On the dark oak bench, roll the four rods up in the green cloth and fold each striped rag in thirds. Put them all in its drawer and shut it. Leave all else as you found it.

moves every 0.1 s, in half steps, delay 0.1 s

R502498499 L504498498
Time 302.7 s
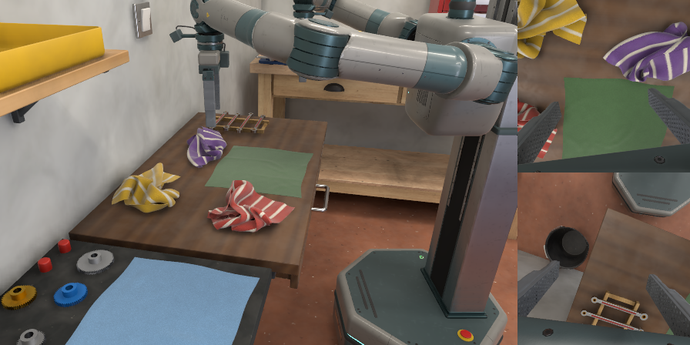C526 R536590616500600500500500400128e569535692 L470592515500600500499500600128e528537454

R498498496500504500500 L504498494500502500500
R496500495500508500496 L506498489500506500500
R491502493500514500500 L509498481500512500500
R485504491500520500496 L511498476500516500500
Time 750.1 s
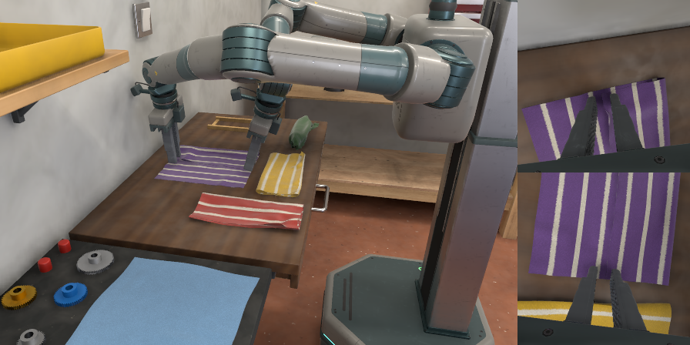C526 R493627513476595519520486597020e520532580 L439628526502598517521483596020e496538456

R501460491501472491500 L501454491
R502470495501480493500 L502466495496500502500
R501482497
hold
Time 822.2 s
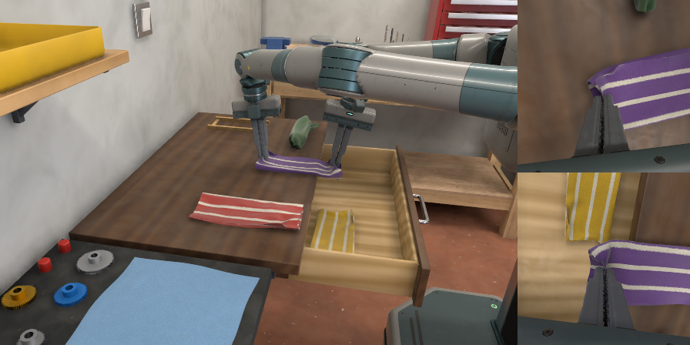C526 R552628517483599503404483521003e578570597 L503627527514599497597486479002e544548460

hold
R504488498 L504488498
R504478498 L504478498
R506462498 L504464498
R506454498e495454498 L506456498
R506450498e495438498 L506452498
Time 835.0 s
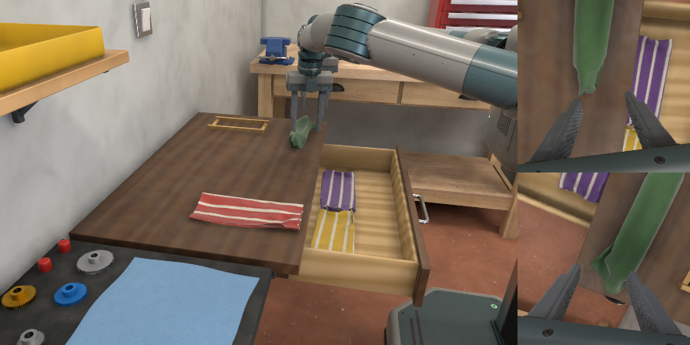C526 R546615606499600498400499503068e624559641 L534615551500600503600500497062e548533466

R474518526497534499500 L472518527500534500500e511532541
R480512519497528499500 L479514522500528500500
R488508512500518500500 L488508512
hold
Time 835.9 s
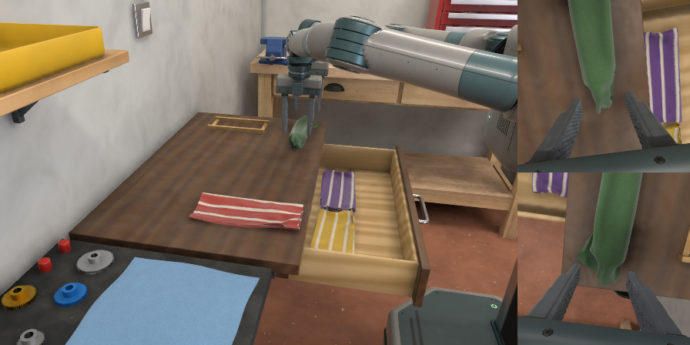C526 R542618610499600497402500521068e622561640 L529619556501600503598500479062e549538471

R511510500500500500522 L502512499
R514520498502500499500 L502522499498502501500
R514524498 L500528500
R510530498504500500500 L500532500498500501500
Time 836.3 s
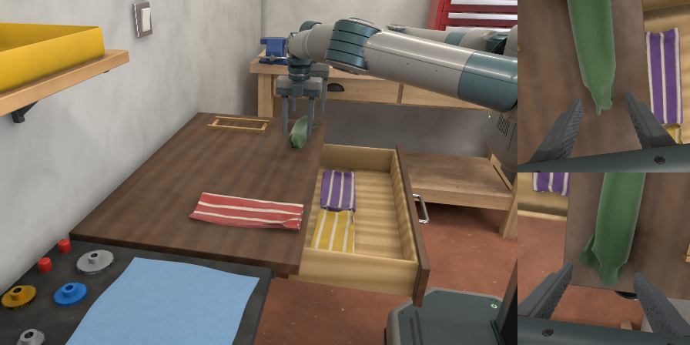C526 R544621610500600497402500521090e624562641 L529621556501600502598500479062e549540472

R506532500 L500536500498500501500
R504534498 L503536501496500502500
R503532497502500499500 L503534501
R501528497502500499500 L503526501
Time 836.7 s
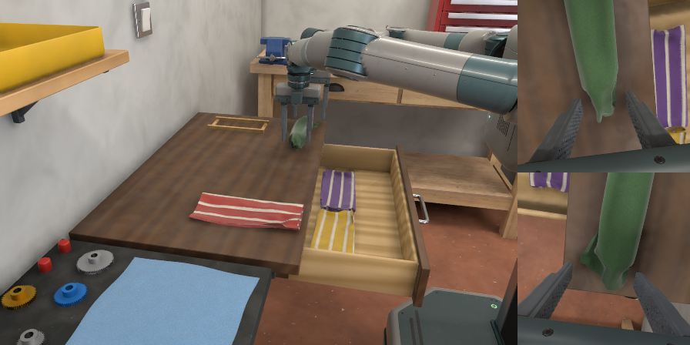C526 R545627611500600499402500521090e624564641 L529627556500600501598500478062e550544475

R501522497 L501518497
L501510497
hold
hold
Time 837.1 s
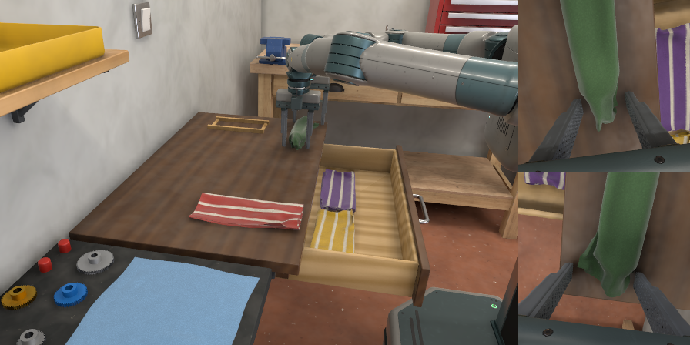C526 R545630611500600500402500521090e624566641 L529631556500600500598500478062e550546475

R502498499500500500485 L501498497500500500489
hold
hold
hold
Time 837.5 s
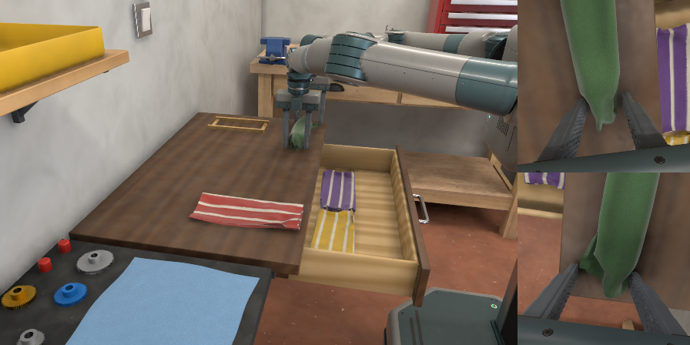C526 R545630611500600500402500521075e624566641 L529631556500600500598500478051e550546475

R499496498500500500490 L504496498500500500490
R499496498500500500490
R497496497500500500490 L502496499500500500489
R495498498503500501490 L501498497
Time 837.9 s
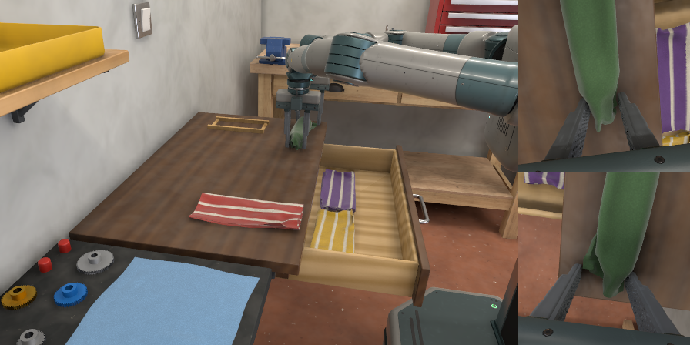C526 R544630611500600500402500521063e624566641 L529631557500600500598500478031e550546475

R493498499503500501490 L501498497500500500490
R493498499500500500490
R494496500500500500490 L503498497501500502490
R494496500500500500490
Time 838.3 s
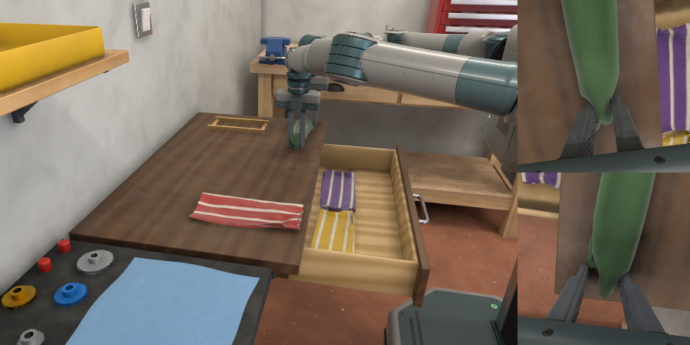C526 R543630611500600500402500521045e623566640 L529631556500600500598500478021e550546475

R496498500500500500490 L501498497500500500497
R497498499500500500490
R499498498500500500490 L501498497500500500503
R501498497500500500490
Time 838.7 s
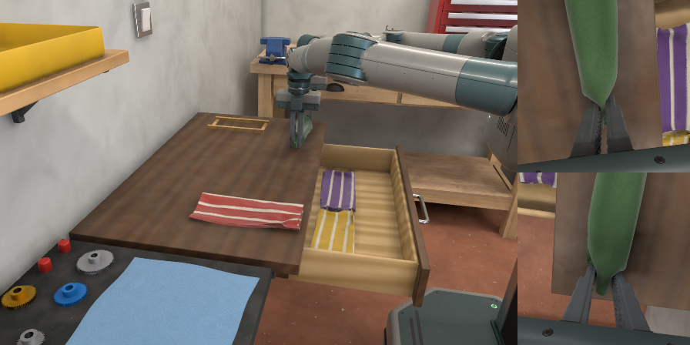C526 R542630611500600500402500521025e622566640 L529631556500600500598500479007e550546475

R501496497500500500490 L503498497500500500495
R501496497500500500493 L501498497500500500495
R499498498500500500493
hold
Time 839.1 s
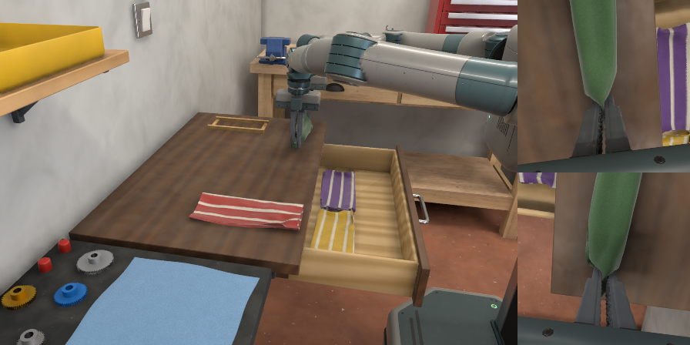C526 R542630611500600500402500521007e622566640 L529631556500600500598500478005e550546475

hold
L504498498500500500490
hold
hold
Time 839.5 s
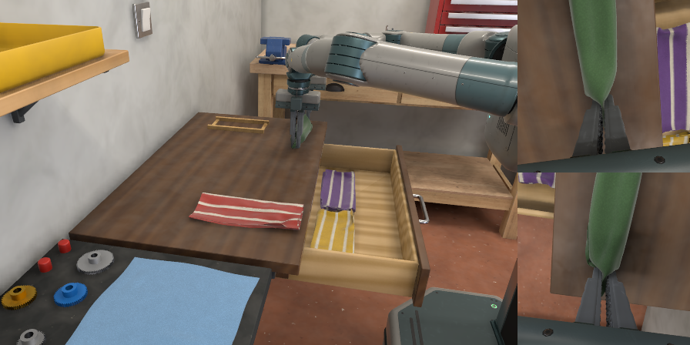C526 R542630611500600500402500521007e622566640 L529631556500600500598500478004e550546475

hold
L501498497
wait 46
R502494499 L503494497
R502490499 L503492497
R502486499 L501486497
R501482497 L501484497
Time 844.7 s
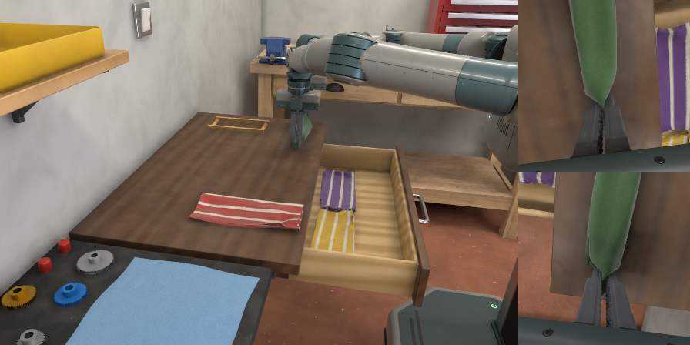C526 R542630611500600500402500521007e622565640 L529630556500600500598500478004e550545475

R501480497 L501480497e505488507
R501478497 L503478497
R502476499 L503476497
R502476499 L503476497
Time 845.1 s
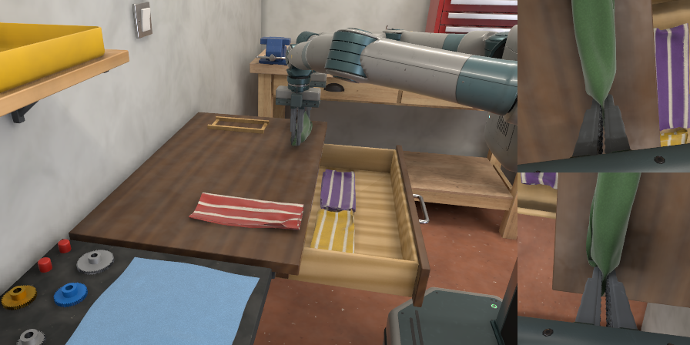C526 R542627611500600500402500521007e622564640 L529628556500600499598500478004e550543475

R502476499 L503476497
R500478500 L503478497
R501482497 L503482497
R501486497 L500484496
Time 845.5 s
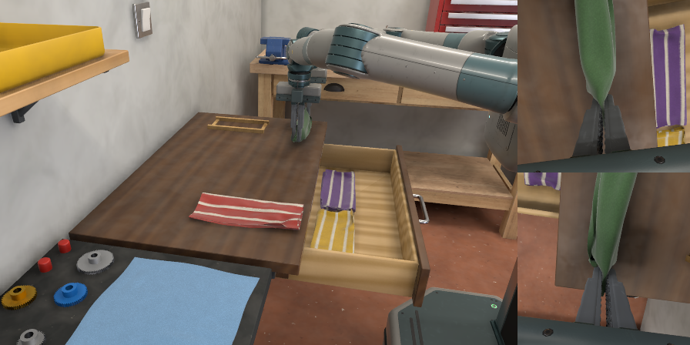C526 R542624611500600500402500521007e622563640 L529625556500600500598500478004e550541475

R501490497 L500488496
hold
hold
hold
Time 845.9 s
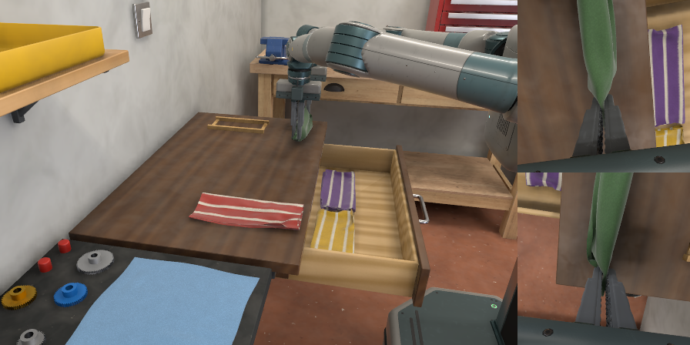C526 R541623611500600500402500521007e621563640 L529623556500600499598500478004e550541475

hold
hold
hold
R503490497 L503490497
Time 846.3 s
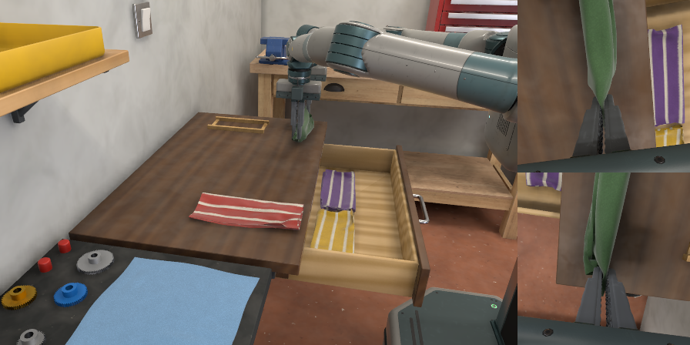C526 R541623611500600500402500521007e621563640 L529623556500600499598500478004e550541475

R504482498 L503482497
R506472498 L505472496
R506466498 L507466495
R507460497 L507460497
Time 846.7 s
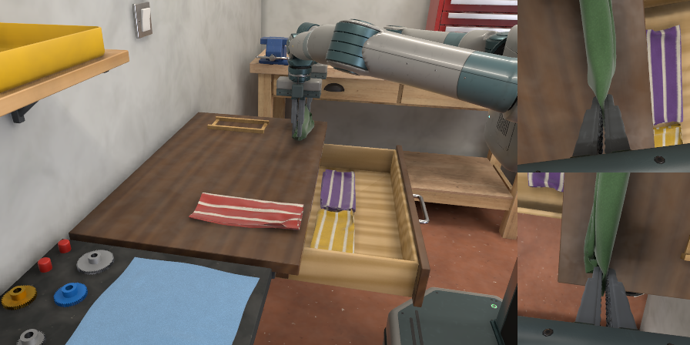C526 R542620611500600500402500521007e621562640 L529621556500600499598500478004e551539475

R507458497 L507458497
R507460497 L509460496
R509462496 L509462496
R509468496 L509468496
